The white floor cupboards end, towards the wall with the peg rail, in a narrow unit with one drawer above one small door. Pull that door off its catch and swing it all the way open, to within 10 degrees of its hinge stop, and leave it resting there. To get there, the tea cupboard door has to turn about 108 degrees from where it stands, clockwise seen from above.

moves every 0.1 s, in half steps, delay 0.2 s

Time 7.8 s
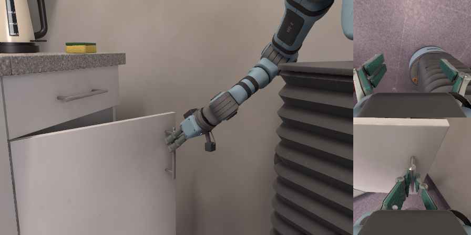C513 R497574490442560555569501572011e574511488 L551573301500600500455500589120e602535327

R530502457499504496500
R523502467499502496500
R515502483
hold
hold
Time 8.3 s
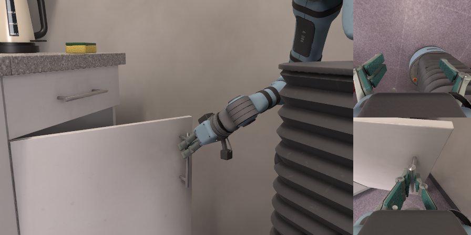C513 R507574476445560558573501568011e585522476 L551573301500600500455500589120e602535327

hold
R500500500500500500500
hold
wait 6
R500500500500500500529
hold
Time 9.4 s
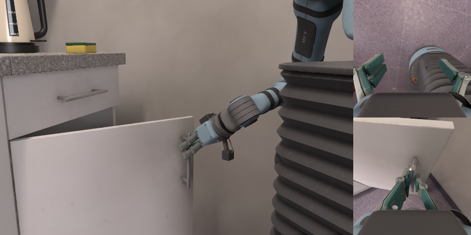C513 R507574475445560558573501569011e586522475 L551573301500600500455500589120e602535327

hold
hold
R503498497499500498524
R519490481
R531482465501498497500
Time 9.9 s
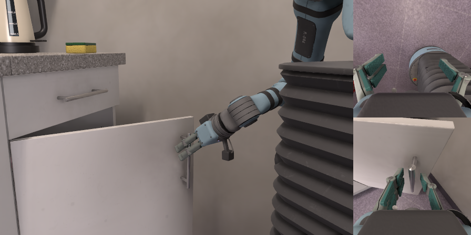C513 R507574475445560558573501569042e586522475 L551573301500600500455500589120e602535326

R525476454499490496500
R510474446496478495503
R490472442496470493500
R469470441494464494506
R448468441494464494500
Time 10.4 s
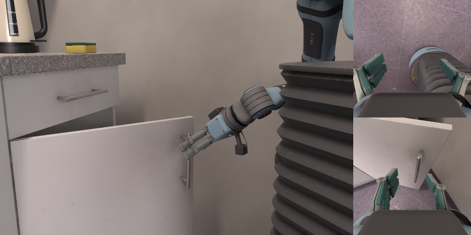C513 R512569464441563550565499576067e593523471 L551573301500600500455500589120e602535327

R431464440495462491505
R419462444495464491500
R407458445496464493504
R406458454496464493500
R403456457496464493500
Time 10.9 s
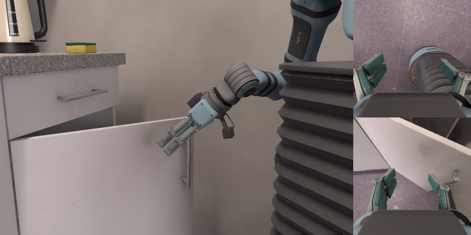C513 R495560448434570527537499593081e579524474 L551573301500600500455500589120e602535327

R401456466497464490500
R404456474497464490500
R409458483498462492500
R417462495500462492503
R427470506500462492500
